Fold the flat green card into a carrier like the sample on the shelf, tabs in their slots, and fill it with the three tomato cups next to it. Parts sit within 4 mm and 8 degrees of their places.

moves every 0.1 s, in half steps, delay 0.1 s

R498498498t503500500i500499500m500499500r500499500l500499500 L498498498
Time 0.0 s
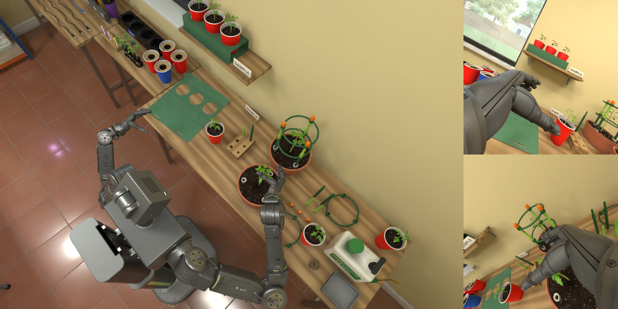C564 R544749355457529586589526536081t513490603i518589604m503590605r489590602l476588586e544774246 L409774425598517495490533406080t513510603i518411604m503411605r489410602l476412586e364819345

Rt520512500i500498500m500486500r500491501l500489505
Rt521521501i500486503m500482501r500481503l498486506
Rt516535500i501481503m499486502r498481502l499484505
Rt509535497i502481502m500482497r498482500
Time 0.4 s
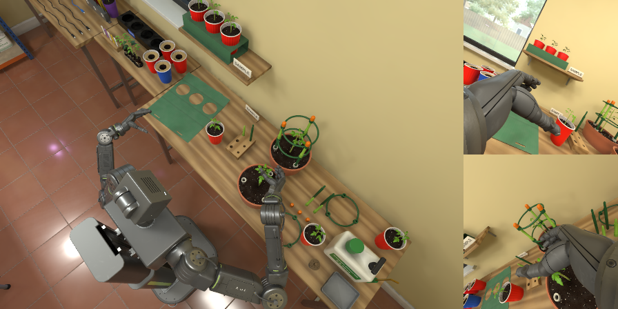C564 R544749355457529586589526536061t531504604i518581606m503575606r489577604l475576591e544774246 L409774425598517495490533406080t513510603i518411604m503411605r489410602l476412586e364819345

Rt506525497i501481500m500482497r499482498l501493501
Rt506513496i500482498m500483495r501482497l501494500
Rt507505498i499482497m501484494r502483495l501495500
Rt508502497i498483495m501485493r502484494l501496499
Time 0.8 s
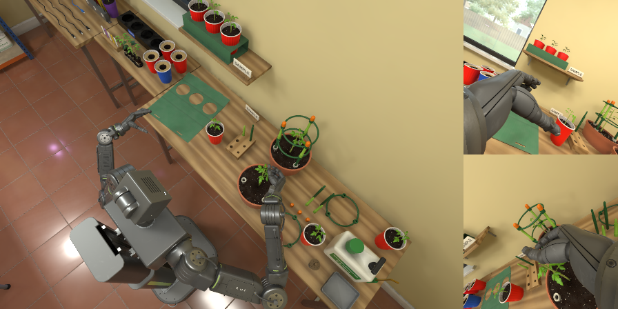C564 R544749355457529586589526536009t540534601i519556606m503555602r488554602l476565592e544774246 L409774425598517495490533406080t513510603i518411604m503411605r489410602l476412586e364819345

Rt509501497i498483494m501487494r502485492l501497499
Rt509501496i499488494m500488495r502487492
Rt509501496i500492495m500491496r501491493
Rt509501495i500496496m500494497r501495495
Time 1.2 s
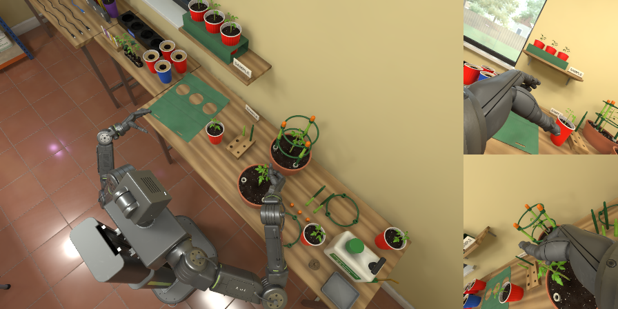C564 R544749355457529586589526536000t551536597i517536599m505538595r491535593l477562591e544774246 L409774425598517495490533406080t513510603i518411604m503411605r489410602l476412586e364819345

Rt508501495i500497496
Rt508502495i499497497
Rt508502495
Rt507502494i500499499
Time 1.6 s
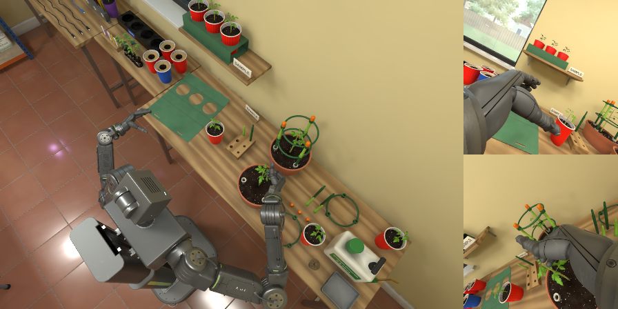C564 R544749355457529586589526536000t561537591i517532595m504534593r492532589l477562591e544774246 L409774425598517495490533406080t513510603i518411604m503411605r489410602l476412586e364819345

Rt507502494
R496498498t507503494
Rt506503494
Rt506503493
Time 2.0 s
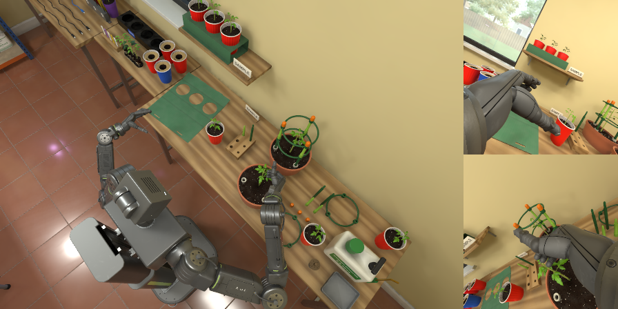C564 R544749355457529586589526536000t571540584i517531594m505534593r492532589l477562591e544774246 L409774425598517495490533406080t513510603i518411604m503411605r489410602l476412586e364819345

Rt506503493
Rt506503492
Rt507505489
R498498498t507506487
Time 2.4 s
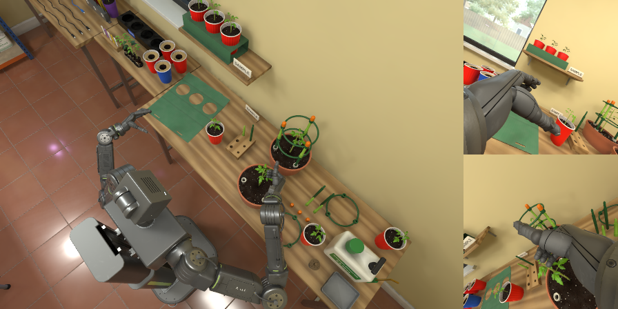C564 R544749355457529586589526536000t578544574i517531594m505534593r492532589l477562591e544774246 L409774425598517495490533406080t513510603i518411604m503411605r489410602l476412586e364819345

Rt506507485
Rt505507486 Li499500500m500507500r500502500
Rt503505489 Li497500500m500525495r500521501l501508504
Li496500500m501544478r501546487l503534504
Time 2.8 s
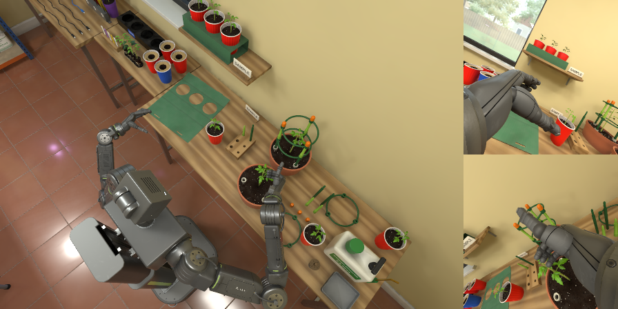C564 R544749355457529586589526536000t586553557i517531594m505534593r492532589l477562591e544774246 L409774425598517495490533406080t513510603i517411604m503415605r489412602l476412586e364819345

Li496500500m502543461r502550465l506552486
Lm501525464r502533455l505543464
Lm500508480l503521463
Lm500502493l500503478
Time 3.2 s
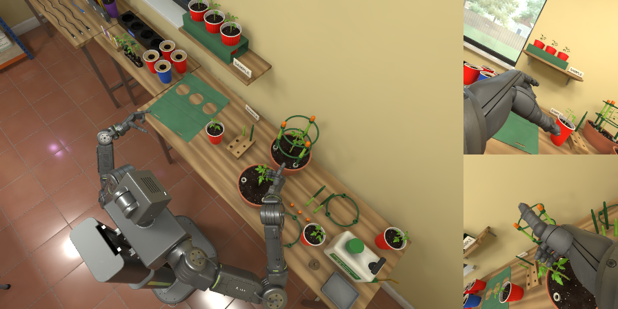C564 R544749355457529586589526536000t587555552i517531594m505534593r492532589l477562591e544774246 L409774425598517495490533406061t513510603i513411604m505462566r491466564l482467565e364819345

Lr500500496
R498498498 Ll500499497
R498492498e500492500 L498492500e500492500
R498478498e500480500 L498480500e500480500
R498462498e500464500 L498464498e502464500
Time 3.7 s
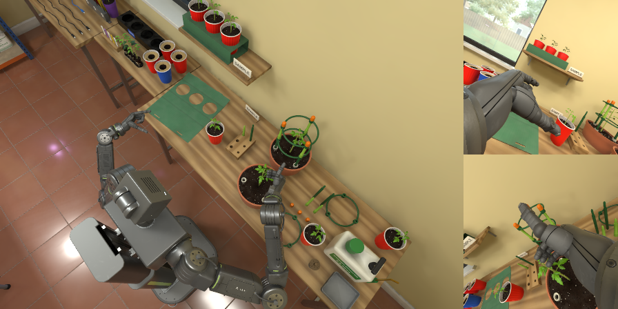C564 R544749355457529586589526536000t587555552i517531594m505534593r492532589l477562591e544774246 L409774425598517495490533406060t513511603i513411604m505464563r492467556l482467551e364819345

R498448498e500450500 L498448498e500452500
R498434498e501442504 L498434498e496442503
R498432498e501438504 L498432498e495440505
R498434500e501440504 L498434500e496440503
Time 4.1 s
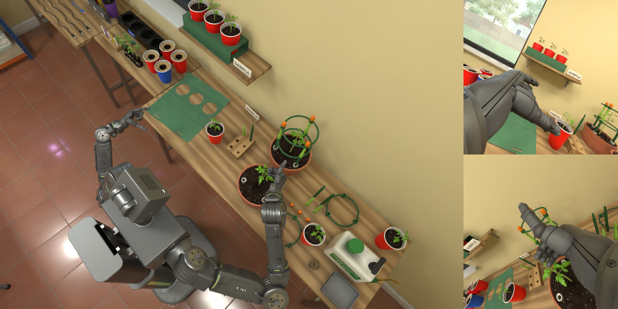C564 R544742354457529586589526536000t587555552i517531594m505534593r492532589l477562591e544767246 L409767425598517495490533406060t513511603i513411604m505464563r492467556l482467551e364813346

R498438500e500442502 L498438500e500442502
R498436500e500440502 L498438498e500440502
R498438498e500440500 L498438498e500440500
R498438498e500440500 L498440498e500440500
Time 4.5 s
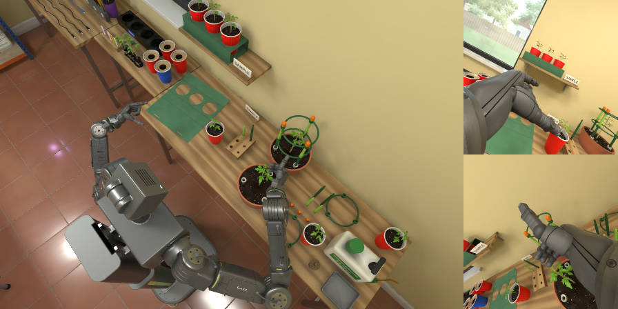C564 R544732355457529586589526536000t587555552i517531594m505534593r492532589l477562591e545758247 L409756425598517495490533406060t513511603i513411604m505464563r492467556l482467551e364803346

R498442498e500442498 L498442498e500442500
R498444498e500444500 L498444498e500444500
R498444498e500444500 L500444498e500444500
R498444498e500444500 L498444498e500444500
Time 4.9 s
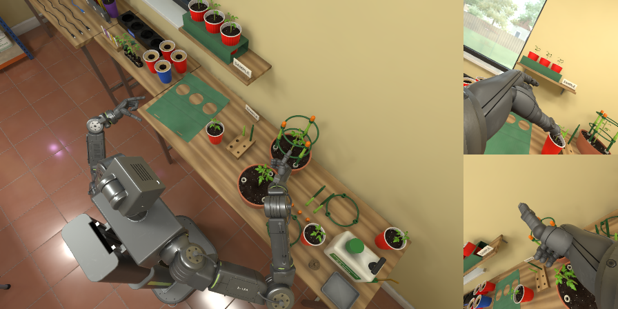C564 R544723355457529586589526536000t587555552i517531594m505534593r492532589l477562591e545748247 L409747425598517495490533406060t513511603i513411604m505464563r492467556l482467551e364794346

R498442498e500444500 L498444498e500444500
R498444498e500446500 L498446500e502446500
R498452498e499448496 L498452500e504448497
R498466498e497458494 L498466500e507456493
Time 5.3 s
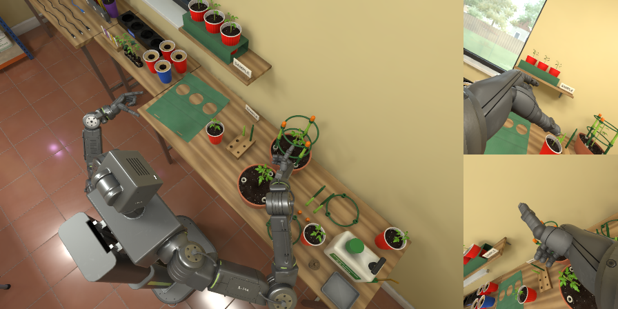C564 R544714354457529586589526536000t587555552i517531594m505534593r492532589l477562591e545740247 L409739425598517495490533406060t513511603i513411604m505464563r492467556l482467551e363785346

L498480498
hold
hold
hold
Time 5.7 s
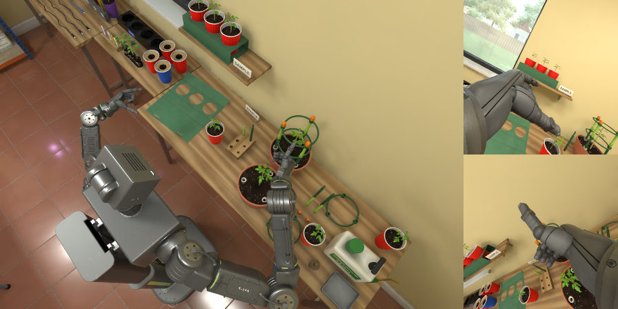C564 R544710354457529586589526536000t587555552i517531594m505534593r492532589l477562591e544735246 L409735425598517496490533406060t513511603i513411604m505464563r492467556l482467551e364780345

hold
B501503501
B504509504
B507517508
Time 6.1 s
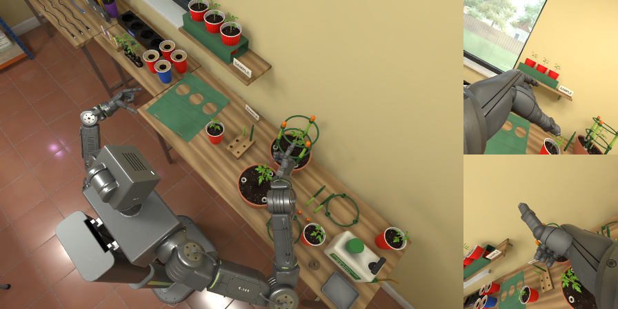C564 R544710355457529585589526536000t587555552i517531594m505534593r492532589l477562591e544735246 L408734425598517496490533406060t513511603i513411604m505464563r492467556l482467551e364780346

B510525512
B512532516
R493498507 B515539519
B518546522
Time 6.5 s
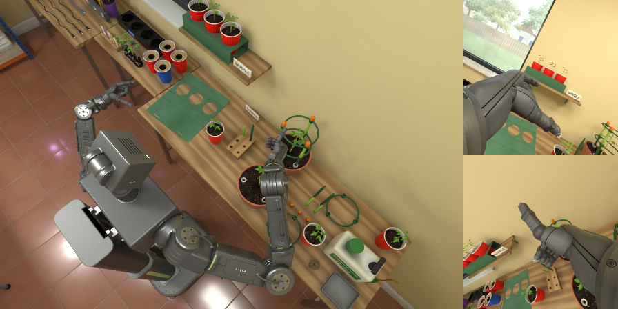C564 R537710371453529584588526540000t587555552i517531594m505534593r492532589l477562591e542735261 L399734436598517500494533406060t513511603i513411604m505464563r492467556l482467551e359780354

B520551524
B521556526
B522560528
B524563530
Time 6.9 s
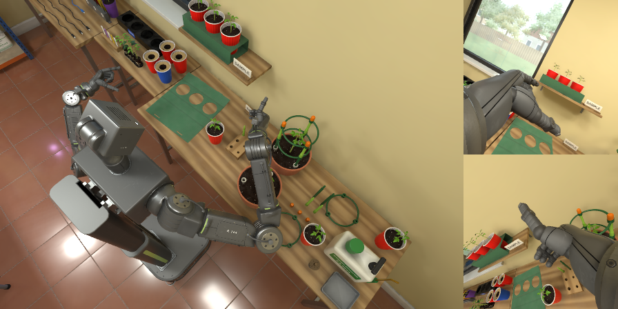C564 R522710402447529580585526546000t587555552i517531594m505534593r492532589l477562591e535735290 L379734456598518507501533406060t513511603i513411604m505464563r492467556l482467551e346780370

B525565532
B525567532
B525568532
B525567532
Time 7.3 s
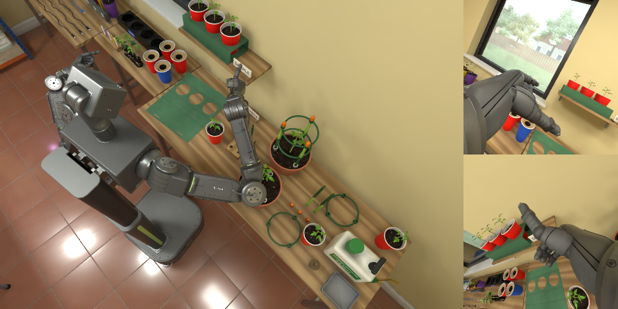C564 R500710438440529575580527554000t587555552i517531594m505534593r492532589l477562591e524735327 L352734479597517516509533406060t513511603i513411604m505464563r492467556l482467551e328780389

B525566531
B524563530
B522560529
B521556527
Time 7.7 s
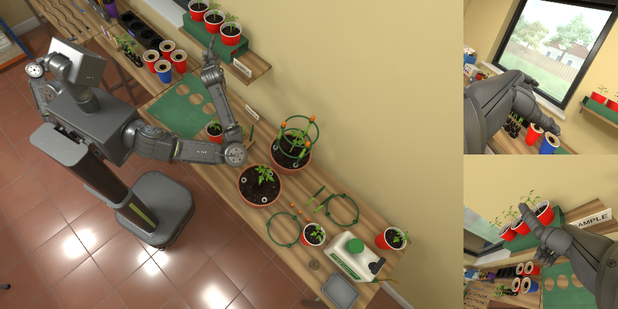C564 R474710472434529569575526561000t587555552i517531594m505534593r492532589l477562591e508734364 L324735499595517525518533407060t513511603i513411604m505464563r492467556l482467551e308780408

B520551524
B518545521
B515539519
B512533516
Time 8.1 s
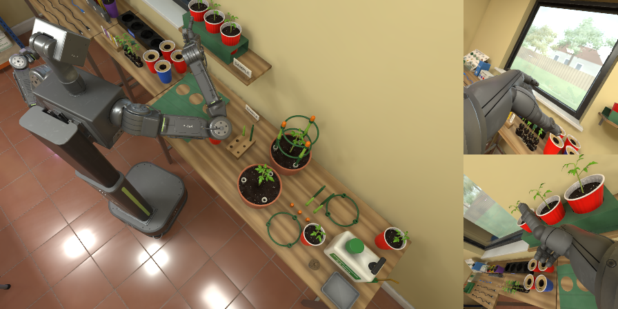C564 R452710496429529564570526566000t587555552i517531594m505534593r492532589l477562591e494734392 L301735513593517531525533409060t513511603i513411604m505464563r492467556l482467551e290780421

B510525512
B507518508
B504510505
hold
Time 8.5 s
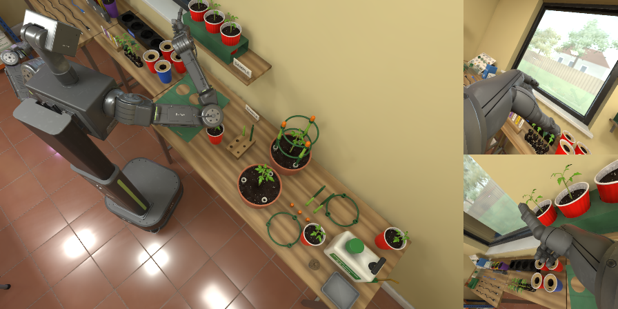C564 R442710507427529562568526568000t587555552i517531594m505534593r492532589l477562591e485734406 L290735518592517534528533410060t513511603i513411604m505464563r492467556l482467551e281780427

hold
hold
hold
hold
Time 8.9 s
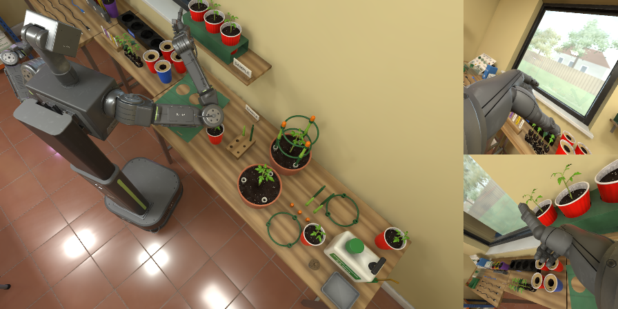C564 R442710506427529562568526569000t587555552i517531594m505534593r492532589l477562591e485734407 L290734518592517535528533410060t513511603i513411604m505464563r492467556l482467551e280780427

hold
hold
hold
R502518500499500494500 L527514495499508508500t500498501i500506502
